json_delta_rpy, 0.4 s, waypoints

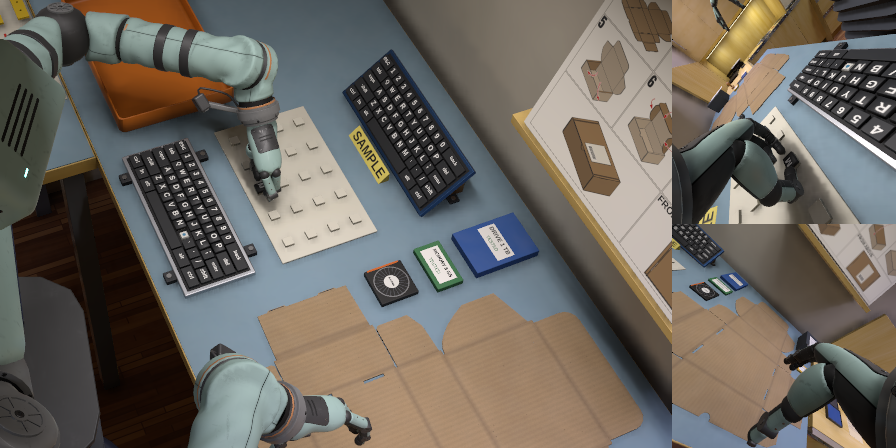R 445 -260 203, 0 0 -100, 100 0 0, 81, tips 13 -10 103, 18 89 104, 3 90 105. L 505 263 11, 0 0 -100, -18 98 0, 11, tips 14 -23 90, 14 -57 92, 5 -36 62. Base. Camera 238 -795 1393, 21 56 -80, 96 -26 7

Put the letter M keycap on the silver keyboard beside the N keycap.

{"right": {"position": {"x": 0.2, "y": 0.0, "z": -0.2}}, "left": {"position": {"x": 0.0, "y": 0.3, "z": -1.6}, "rotation": {"roll": 0.1, "pitch": -0.2, "yaw": 0.1}, "grip": 0.06, "thumb": {"thumb_x": 0.0, "thumb_y": -4.0, "thumb_z": 0.0}, "index": {"index_x": 0.0, "index_y": 6.0, "index_z": -1.0}, "middle": {"middle_x": 0.0, "middle_y": -0.1, "middle_z": 0.2}}, "base": {"forward": 0.0, "left": -0.1, "turn_left": 0.0}}
